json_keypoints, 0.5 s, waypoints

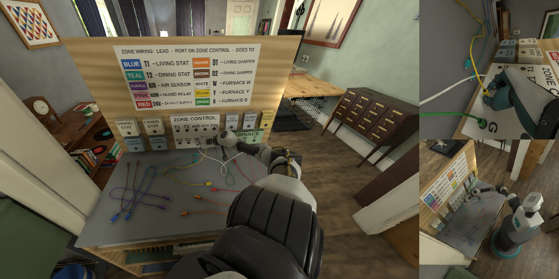R 437 -624 946, 44 -52 -73, 76 65 0, 1, tips 15 36 124, 16 59 126, 7 45 63, -10 43 56, -22 42 50. Base. Head -56 39. Camera 39 -78 1554, 43 -64 -63, -83 -56 0
{"arm": {"points": [383.6, -562.1, 1034.4, 428.5, -631.0, 946.3, 444.6, -617.2, 946.3], "thumb": [15.3, 36.0, 123.9], "index": [16.3, 59.1, 125.9], "middle": [6.7, 45.2, 62.5], "ring": [-9.9, 42.9, 55.8], "little": [-21.9, 41.9, 50.5]}, "base": [0.0, 0.0, 0.000], "head": [-0.977, 0.682]}

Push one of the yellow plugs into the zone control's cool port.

{"arm": {"points": [388.8, -573.0, 1036.4, 434.4, -640.3, 947.6, 449.5, -627.2, 947.6], "thumb": [16.2, 47.0, 120.9], "index": [17.3, 48.1, 121.9], "middle": [6.6, 44.7, 62.9], "ring": [-10.3, 42.5, 55.8], "little": [-21.2, 41.1, 51.1]}}
